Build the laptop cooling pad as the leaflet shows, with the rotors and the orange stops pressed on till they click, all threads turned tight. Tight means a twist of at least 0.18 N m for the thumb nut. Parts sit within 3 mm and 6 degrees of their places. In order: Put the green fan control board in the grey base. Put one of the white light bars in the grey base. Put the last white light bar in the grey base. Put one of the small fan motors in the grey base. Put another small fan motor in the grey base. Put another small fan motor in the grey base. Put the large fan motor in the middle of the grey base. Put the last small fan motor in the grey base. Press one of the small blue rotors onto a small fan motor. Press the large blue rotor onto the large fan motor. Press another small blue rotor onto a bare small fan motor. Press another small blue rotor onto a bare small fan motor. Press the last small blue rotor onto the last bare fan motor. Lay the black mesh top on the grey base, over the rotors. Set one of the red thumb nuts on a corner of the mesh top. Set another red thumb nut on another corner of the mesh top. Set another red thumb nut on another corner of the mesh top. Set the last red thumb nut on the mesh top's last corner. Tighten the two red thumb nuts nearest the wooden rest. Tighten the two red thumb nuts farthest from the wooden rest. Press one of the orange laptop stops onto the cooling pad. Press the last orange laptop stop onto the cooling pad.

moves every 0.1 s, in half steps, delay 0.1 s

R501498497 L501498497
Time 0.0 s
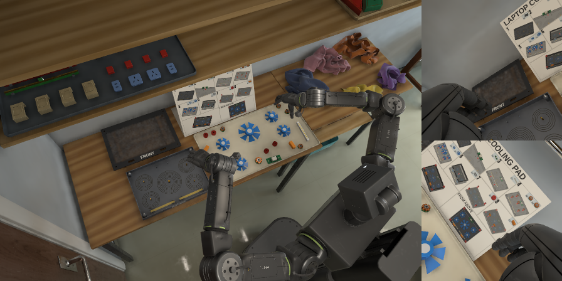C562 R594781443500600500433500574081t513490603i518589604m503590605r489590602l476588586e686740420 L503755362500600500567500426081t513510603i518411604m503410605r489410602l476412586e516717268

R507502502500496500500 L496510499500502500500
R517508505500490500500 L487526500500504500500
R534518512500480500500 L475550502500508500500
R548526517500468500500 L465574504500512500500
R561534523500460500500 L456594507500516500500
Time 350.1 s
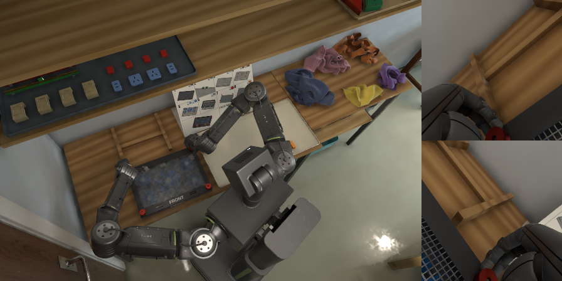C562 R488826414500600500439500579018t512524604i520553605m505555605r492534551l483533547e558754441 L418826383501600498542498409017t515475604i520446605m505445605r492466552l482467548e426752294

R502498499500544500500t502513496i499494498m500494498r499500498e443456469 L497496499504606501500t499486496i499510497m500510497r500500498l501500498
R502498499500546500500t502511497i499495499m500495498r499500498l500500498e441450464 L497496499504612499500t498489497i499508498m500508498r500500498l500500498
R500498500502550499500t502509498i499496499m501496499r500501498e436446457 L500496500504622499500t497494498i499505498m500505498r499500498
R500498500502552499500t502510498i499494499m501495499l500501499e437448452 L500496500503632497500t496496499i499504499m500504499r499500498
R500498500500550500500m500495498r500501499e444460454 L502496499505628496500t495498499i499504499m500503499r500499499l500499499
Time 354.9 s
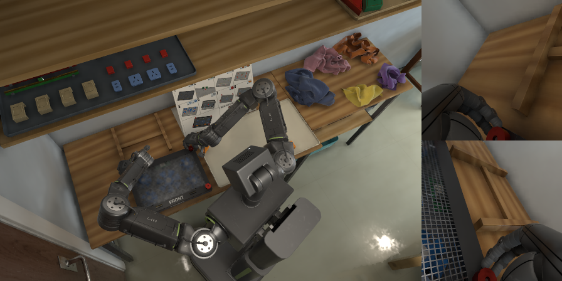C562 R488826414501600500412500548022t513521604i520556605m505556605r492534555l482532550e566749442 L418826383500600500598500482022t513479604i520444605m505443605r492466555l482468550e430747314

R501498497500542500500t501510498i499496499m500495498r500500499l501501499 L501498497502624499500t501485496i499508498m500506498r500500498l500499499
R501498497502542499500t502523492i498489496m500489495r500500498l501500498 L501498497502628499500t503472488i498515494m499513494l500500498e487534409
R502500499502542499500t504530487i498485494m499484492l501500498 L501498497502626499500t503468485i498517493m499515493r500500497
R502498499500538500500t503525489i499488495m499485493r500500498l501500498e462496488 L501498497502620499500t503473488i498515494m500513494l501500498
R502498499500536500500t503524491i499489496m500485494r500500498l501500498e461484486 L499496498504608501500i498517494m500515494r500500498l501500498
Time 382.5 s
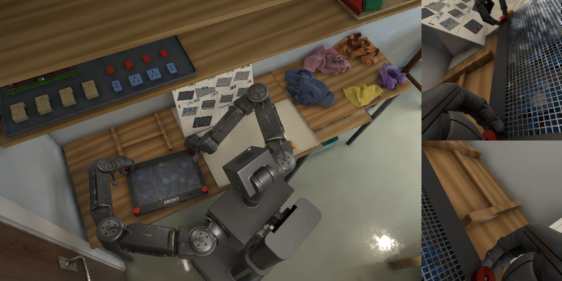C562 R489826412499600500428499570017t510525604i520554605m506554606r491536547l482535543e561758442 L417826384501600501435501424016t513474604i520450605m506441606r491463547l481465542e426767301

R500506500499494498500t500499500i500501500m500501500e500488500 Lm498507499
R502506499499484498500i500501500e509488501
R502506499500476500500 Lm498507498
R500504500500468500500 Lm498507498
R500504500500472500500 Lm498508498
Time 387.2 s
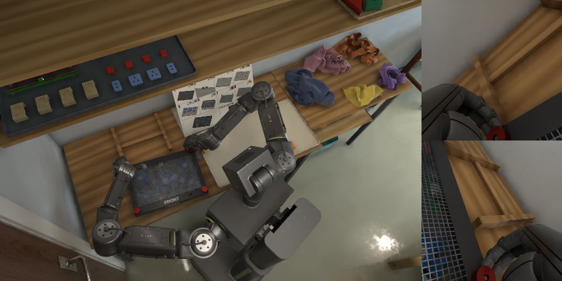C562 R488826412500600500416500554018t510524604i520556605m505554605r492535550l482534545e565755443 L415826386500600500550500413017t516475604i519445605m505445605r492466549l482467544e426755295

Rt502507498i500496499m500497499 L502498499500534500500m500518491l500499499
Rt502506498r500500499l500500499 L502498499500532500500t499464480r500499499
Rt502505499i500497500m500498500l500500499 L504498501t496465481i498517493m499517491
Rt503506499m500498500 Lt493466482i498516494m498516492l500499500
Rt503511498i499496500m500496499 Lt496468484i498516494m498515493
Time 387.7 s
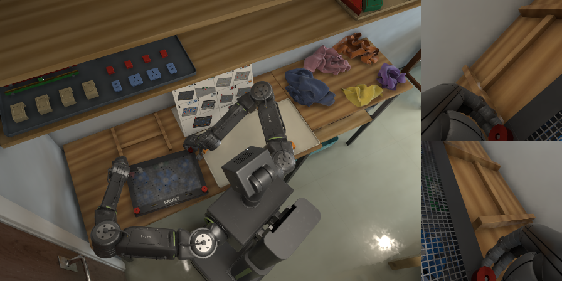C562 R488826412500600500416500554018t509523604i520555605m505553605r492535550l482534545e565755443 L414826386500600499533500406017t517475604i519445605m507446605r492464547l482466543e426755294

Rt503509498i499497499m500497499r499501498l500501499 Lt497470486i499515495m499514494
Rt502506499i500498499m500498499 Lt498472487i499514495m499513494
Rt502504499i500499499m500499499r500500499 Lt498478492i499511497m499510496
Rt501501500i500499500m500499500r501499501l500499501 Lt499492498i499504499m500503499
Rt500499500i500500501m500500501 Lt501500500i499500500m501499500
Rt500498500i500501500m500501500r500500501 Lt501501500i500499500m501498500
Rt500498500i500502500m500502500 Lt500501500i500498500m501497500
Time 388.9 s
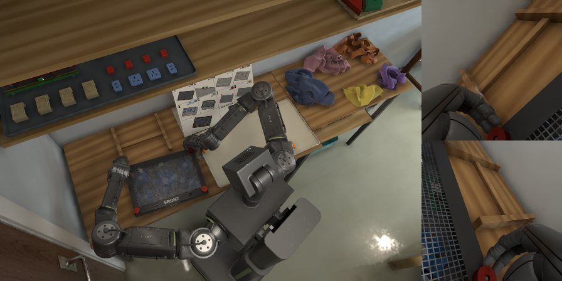C562 R488826412500600500416500554030t510518604i520560605m505562605r492535550l482534545e565755443 L415826386500600500531500405033t513483604i519437605m506438605r492465549l481465544e426755294

R502502499t501499500l500500501 Lr500501504l501501504
R502494499t500503500i500505501m500498500r500501503l501499503 L502496499r500501504
R502484499i500498501l501499503 L502490499r500500502l500500503
R502476499500494500500i500495500 L503480497500494500500
R501472497500486500500i500495500l500500501 L504472494500486500500
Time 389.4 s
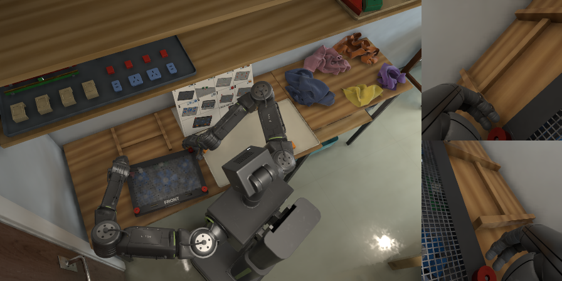C562 R488826412500600499416500554042t513513604i520570605m505565605r492534555l482533549e566755443 L415826387500600499531500405039t513487604i520435605m506435605r492466555l482467549e426755294

R503474497500474500500l500500501 L505470490500474500500
R502476495500464500500 L506472487500464500500
R503480497500458500500e530478500 L508476487500458500500e502486499
R503482497501454502500e529478498 L508480487500454500500e501486504
R503486497501454502500 L508482487500454500500
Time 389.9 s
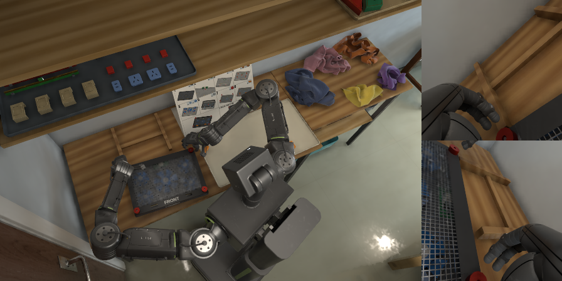C562 R489821411500600500407500537038t513514604i520565605m505565605r492534555l482533550e570751443 L416820385500600500548499412039t513487604i520435605m506435605r492466556l482467550e426753292

R505488496500454500500 L507486485500454500500
R504490494500454500500 L507486485500454500500
R502488495500452500500 L507488485500454500500
R502490495500452500500 L507490485501454502500
R503490497500454500500 L509490484500454500500
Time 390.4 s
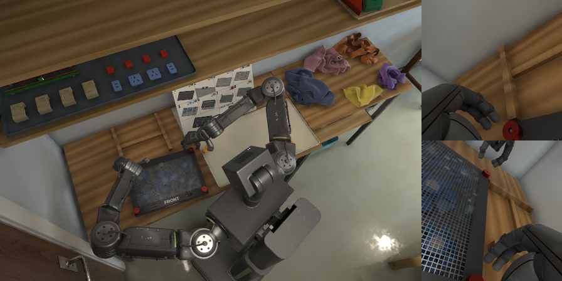C562 R489818411500600500400500503038t513514604i520565605m505565605r492534555l482533550e575747442 L417817382501600500575499434039t513487604i520435605m506435605r492466556l482467550e426751293

R503492497500454500500e506496500 L509492484498454501500e503490527
R503492497500454500500 L510492486498454501500e503484527
R502494495500454500500 L508492487498454501500e506478534
R502494495500454500500 L508492487500454500500e508472535
R502494495500452500500 L507492485500454500500e511466537
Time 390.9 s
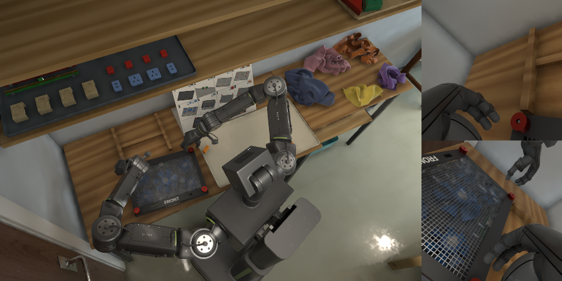C562 R489817410501600500405501469038t513514604i520565605m505565605r492534555l482533550e576745442 L419816379500600500593500463039t513487604i520435605m506435605r492466556l482467550e427749298

R502494495500452500500 L507494485498454501500e512464540
R502494495498452501500 L507494485498454501500e515464542
R504494494498452501500 L507494485498456501500e516464539
R504494494499452503500 L506494487500464500500e516468533
R504494494501452502500 L505494490500472500500e514474527
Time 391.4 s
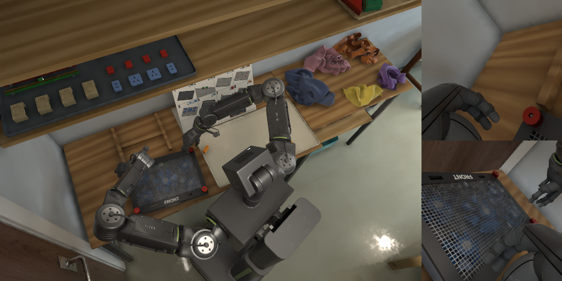C562 R490816409501600500421501438038t513514604i520565605m505565605r492534555l482533550e575750443 L420815376500600500600500496039t513487604i520435605m506435605r492466556l482467550e430741305

R502494495500454500500 Le509484520
R502494495500454500500
R502496495500454500500
R502496495500454500500 L501498497500498500500
R502496495500454500500
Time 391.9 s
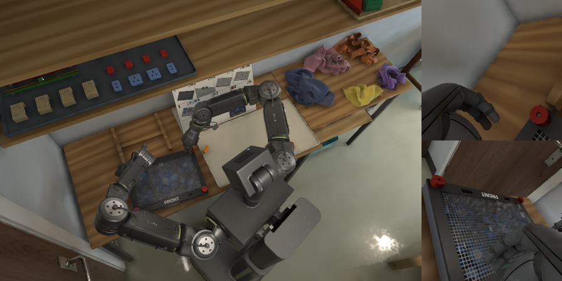C562 R490815408500600500447500415038t513514604i520565605m505565605r492534555l482533550e571755443 L420814375500600500600500508039t513487604i520435605m506435605r492466556l482467550e431738308

R502496495500454500500 L502498499
R502496495500454500500e462502494
R502496495500456500500
R502496495500462500500e466492493
R502498495500472500500
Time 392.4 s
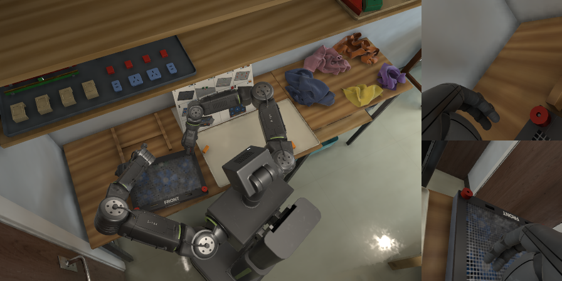C562 R490814408500600500479500402038t513514604i520565605m505565605r492534555l482533550e564757443 L420814375500600500600500509039t513487604i520435605m506435605r492466556l482467550e432738309

R503498497502482499500
hold
hold
R502500499500500500500
hold
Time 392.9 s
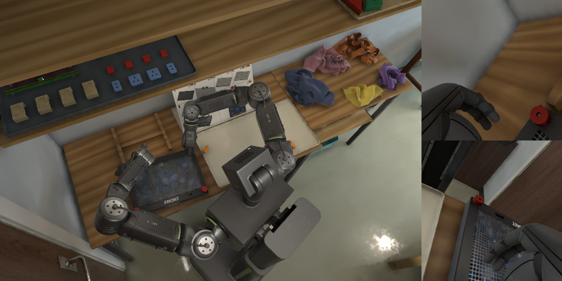C562 R491814407500600500492500400038t513514604i520565605m505565605r492534555l482533550e561756442 L420814375500600500600500509039t513487604i520435605m506435605r492466556l482467550e431738309

hold
B497501500
B487505500
B473510500
B460514499
B450517499
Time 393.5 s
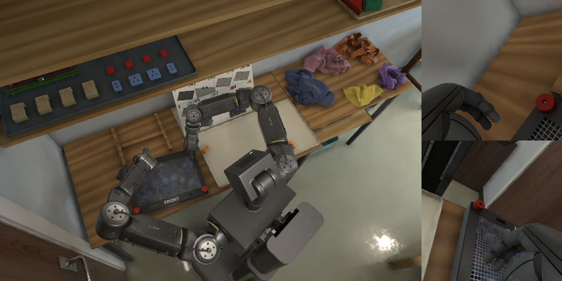C562 R494814401501600499492499400038t513514604i520565605m505565605r492534555l482533550e564756437 L424814368500600500600500509039t513487604i520435605m506435605r492466556l482467550e434737303

R502496495 B445519499
B445520499
B449519499
B456516499
B467511499
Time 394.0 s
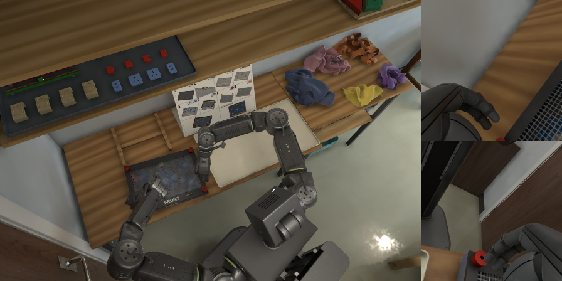C562 R507814373500600500491500400038t513514604i520565605m505565605r492534555l482533550e577756410 L437814340500600500600500509039t513487604i520435605m506435605r492466556l482467550e446738277

B481506500
hold
hold
hold
hold
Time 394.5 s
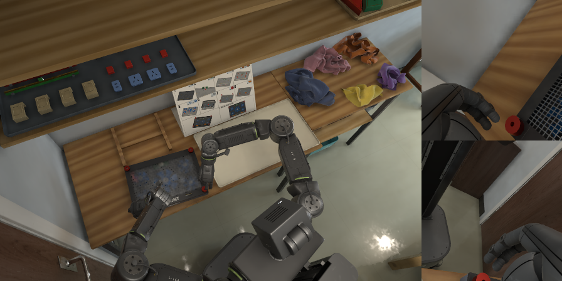C562 R510814367501600499491500400038t513514604i520565605m505565605r492534555l482533550e581756401 L439814335501600500600499509039t513487604i520435605m506435605r492466556l482467550e451738269

hold
hold
hold
hold
R501500497500506500500t500499500i500501500m500502500 L500500500t500501500i500499500m500499500
